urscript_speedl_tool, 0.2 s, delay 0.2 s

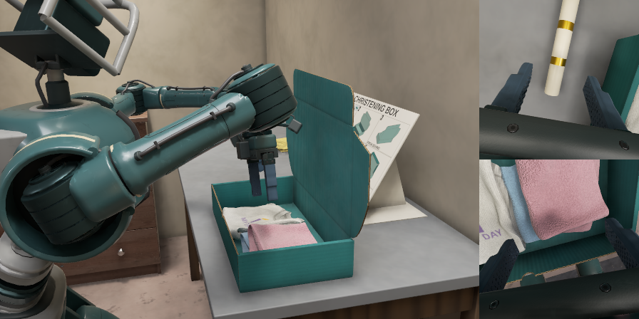R 36 358 926, 8 97 -25, 26 -26 -93, 100. L 35 400 1269, 33 94 9, 21 1 -98, 60. Base. Camera 497, -1 29 96, 100 4 0

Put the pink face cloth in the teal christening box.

speedl(in_tool([-0.048, 0.100, -0.072, 0.40, 0.00, 0.04]), a=5) # right
rq_move(23) # right
speedl(in_tool([0.000, 0.000, 0.000, 0.00, 0.00, 0.00]), a=5) # left
rq_move(116) # left
set_base([0.000, 0.000, 0.00])
